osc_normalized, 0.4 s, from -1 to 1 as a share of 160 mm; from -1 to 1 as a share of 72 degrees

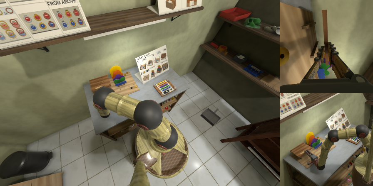R 702 222 78, 97 -23 -1, 1 0 100, 11. Base. Camera 38 162 870, 46 -26 -85, -49 -87 1

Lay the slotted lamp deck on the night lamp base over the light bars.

[-0.005, -0.006, 0.125, 0.000, 0.000, 0.000, 1.00, 0.000, 0.000, 0.000]
